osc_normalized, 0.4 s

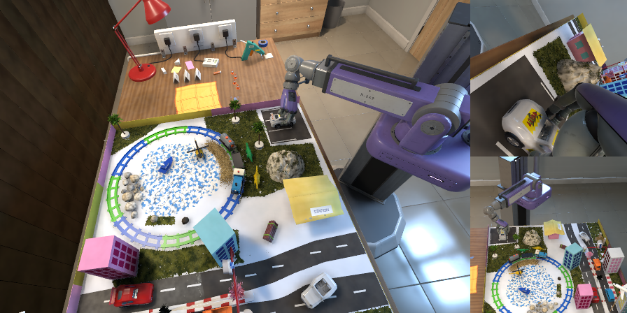R 143 -473 39, 18 -27 -95, 71 71 -6, 42, tips 15 16 122, 24 74 123, 6 72 123, -8 28 63, -17 31 57. Camera 838 -166 804, -43 -39 -82, -60 80 -6

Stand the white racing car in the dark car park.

[-0.006, 0.007, -0.049, 0.000, 0.000, 0.000, 0.41, 0.000, 0.000, 0.000, 0.000, 0.000, 0.000, 0.000, 0.000, 0.000, 0.000, 0.000, 0.000, 0.000, 0.000, 0.000]
